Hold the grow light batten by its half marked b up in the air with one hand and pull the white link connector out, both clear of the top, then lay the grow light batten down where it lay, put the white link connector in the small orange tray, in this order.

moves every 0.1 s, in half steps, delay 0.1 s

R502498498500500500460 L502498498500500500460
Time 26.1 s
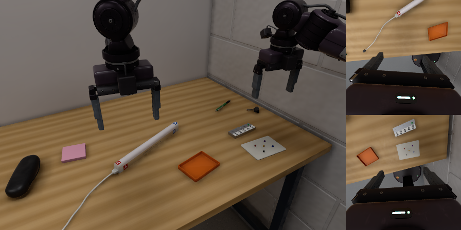C531 R569581414500600500595500532110e639557365 L473575366500600500595500532110e481471301

R498492498504494498460 L505492512502506500460
R488484497512486499460 L510482537508516500460
R482476499518480497500 L515476557510524499500
R478472499520476495500 L519472569512528497461
R476470499520476495460 L518468577514530497500
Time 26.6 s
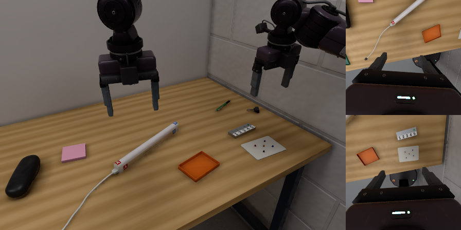C531 R565577414502599512589492545089e640556369 L475570378502600507599497516076e481466308

R474470497520474495460 L518468579514530499500
R474470497522474495463 L518468577514532499500
R474468497522474495500 L518468575516532497500
R474468497522474495500 L518468575516530497500
R474468497520474495500e483486519 L518468575514530499500
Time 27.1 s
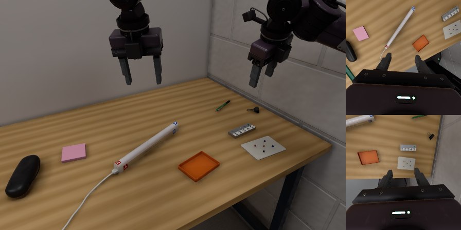C531 R557568413502594534574476563046e638552378 L479562400509598519599494485066e484460319

R474468497520474495500e481486517 L520468577514532499500
R472468497522474495500e483482519 L520468577514532499500
R472466497522474495500e483480521 L518468575514530497500
R472466497520474495500e483482521 L520468573514530497500
R472468497520476495500e483482521 L520468573516530499500
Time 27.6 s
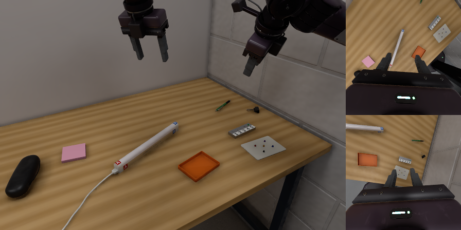C531 R549559413496585552555458572038e634548383 L484554422518595527589496455066e488457333

R472468497522476495500e485478523 L518468571514528499500
R472466495522474495500e487478521 L515474557512524499500
R472466495520474495500e487478521 L514480541510518499500
R470466494520474495500e487476523 L509486522506510498500
R470466494522474495500e487474523 L504492506502504500500
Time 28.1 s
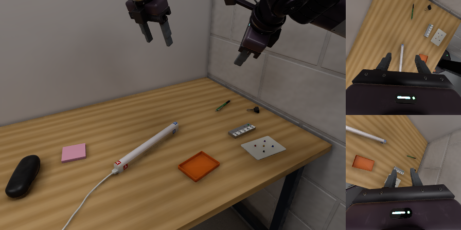C531 R540551412485573567534441573038e631542389 L487548437525591532579500438066e492458342

R472466493522474495500 L502498498
R472468493520474495500
R476472495518478497500
R484478497514484499500 L504498498
R492486498508492498500
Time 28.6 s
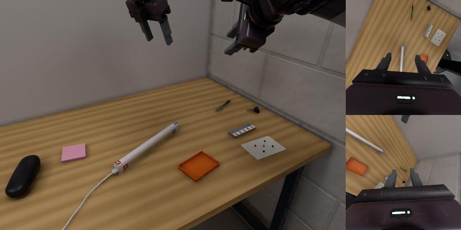C531 R532543411473561575516426566038e628535395 L487548437525591532578500438066e492458342

R498494498502496498500
hold
hold
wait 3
R506498498 L506496496
hold
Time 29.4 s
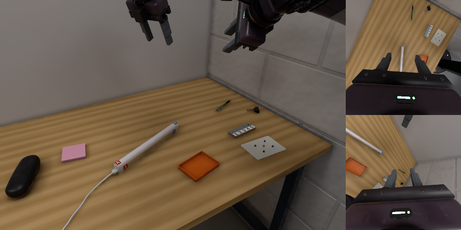C531 R531542411472560575515426565038e628535395 L487548437525591532578500438066e492457342

hold
hold
hold
R504502498 L502502498
R504508496e498508502 L502510498e502516508
R502518498e498520500 L504518498e502526508
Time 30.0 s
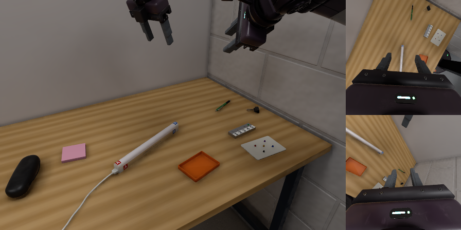C531 R532543411472560575515426565038e628535395 L488548437525591532578500438066e492458342

R502526500e498528500 L504526498e502532506
R502532498e498534500 L504532498e502538506
R504540498e500538502 L502538498e502544508
R504546498e500538502 L502544498e502548508
R504546498e500538502 L504546498e502548508
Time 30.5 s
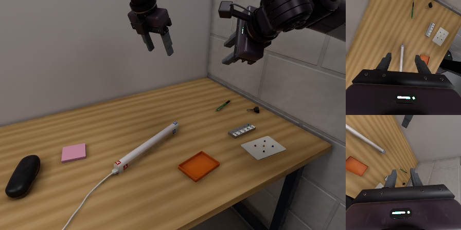C531 R532553411472560575515426565038e629545396 L488558437525591532578500438066e492469342

R504544498e500538502 L504544496e502548508
R502540498e498538502 L502538496e502544506
R502538498e498540500 L502536498e502544506
R504538498e498540500 L504538498e502546508
R504538498e498540500 L504540498e502546508
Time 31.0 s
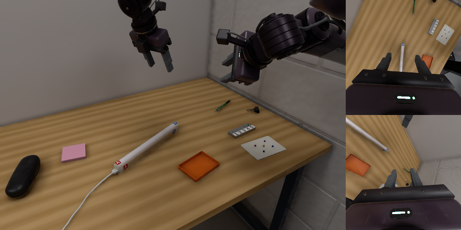C531 R532565411472560575515426565038e629557396 L488570437525591532578500438066e492481342

R504540500e498540500 L504540498e502546508
R502538500e498538500 L502536498e502544506
R502536498e498538500 L502534498e502542506
R502538498e498538500 L502536498e502542506
R504538498e498538500 L504538498e502544508
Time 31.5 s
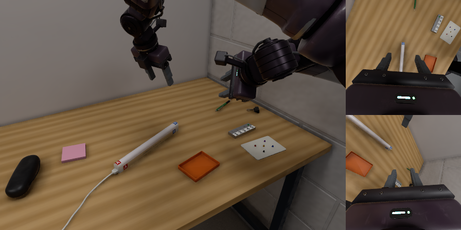C531 R532576411472560575515426565038e629568396 L488582437525591532578500438066e492492342

R504536498e498538500 L504536498e502542508
R504536498e498538502 L502534498e502542506
R502538498e498538502 L502538498e502544506
R502540500e498538502 L502540498e502546506
R502538500e498538500 L504538498e502544506
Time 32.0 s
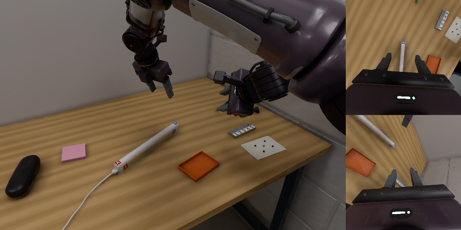C531 R532588411472560575515426565038e629579396 L488593437525591532578500438066e492503342

R504538498e498538500 L504536498e502542506
R504538498e498538500 L502536498e502542506
R502538498e498538502 L502538498e502544506
R502540498e498540502 L502540498e502546506
R502540498e498540500 L502540498e502546506
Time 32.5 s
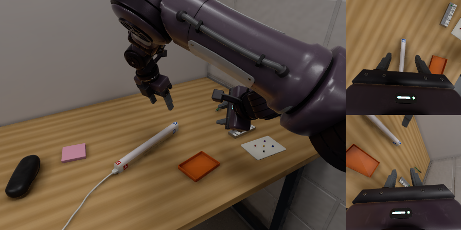C531 R532599411472560575515426565038e629591396 L488604437525591532578500438066e492514342

R502538500e498540500 L502536498e502544506
R502538498e498540500 L504536498e502544506
R504540498e498540500 L504540498e502544506
R504538498e498538500 L502538498e502544506
R502532500e498538500 L502532498e502540506
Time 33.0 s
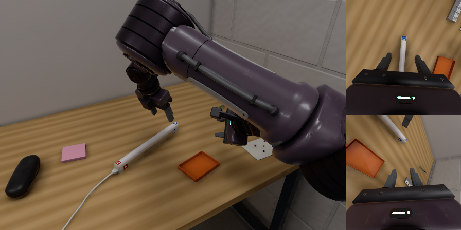C531 R532611411472560575515426565038e629602396 L488616437525591532578500438066e492526342

R502524500e496538498 L502524498e504538504
R502516498e496528498 L504516498e502528504
R502508496e498512500 L502508498
hold
hold
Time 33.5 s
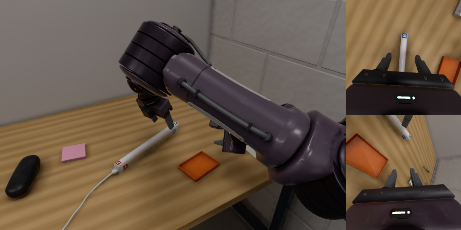C531 R532616411472560575515426565038e628608395 L488621437525591532578500438066e492531342

hold
hold
L502520498500500500484
L502542496
R502500500 L500548496
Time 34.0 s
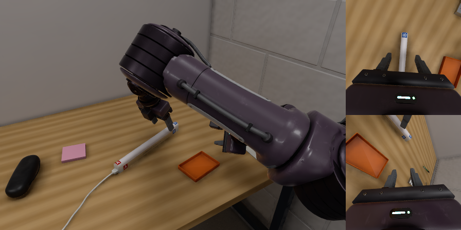C531 R532616411472560575515426565038e628608395 L488626436525591532578500438066e492533343

L500544498
L502536498
L504526498
L502512498
hold
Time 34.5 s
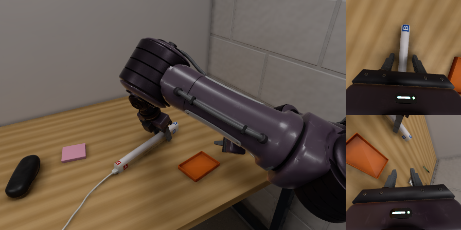C531 R532616411472560575515426565038e628608396 L487635436526591532578500438050e491538345

L502498498
L504498498500500500460
L504498498500500500460
L502498498500500500460
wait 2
L502498498500500502461
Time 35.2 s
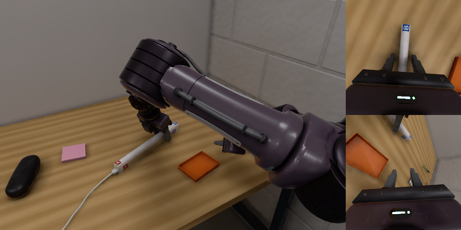C531 R532616411472560575515426565038e628608396 L487635436526591532578500438032e491538345

hold
hold
hold
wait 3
R492490494508492498500 L502474498
R483482487516482497500 L504448500
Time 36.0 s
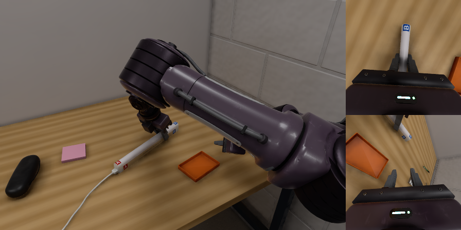C531 R532616411471560575514425565038e628607396 L487635436525591532578500438021e491537344

R477476481520476497500 L514426503500498498500
R473474481520474495500 L530416506500500496500
R473474481522474495500 L549422513498500492500
R473474479522472495500 L569438520499500490500
R471474481522472495500 L579446522499500488500
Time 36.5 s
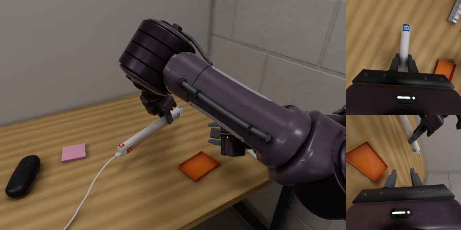C531 R524609406456546577497413550038e626597403 L495615439529590532579496439021e493529342

R471476481522474495500 L581446522499500486500
R473476479522474495500 L581446522499498486500
R473474477522472495500 L581448520501498488500
R471474477522472493500 L583448522501500488500
R471474477522474493500 L581448522499500488500
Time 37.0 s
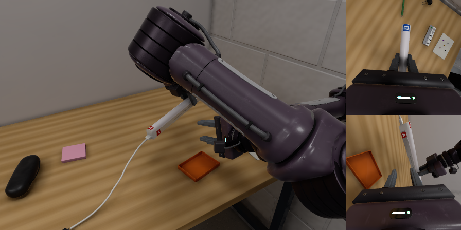C531 R515603400438532572482405527038e623581409 L517601445540586532579487440021e497525345

R473476477522474495500 L573452520499500488500
R475478477520474495500 L565458517501500490500
R481480481516478497500e490426501 L549468513500500492500
R487486485512486497500e490446497 L534476506500500494500
R494492492506494498500e494474498 L518486503
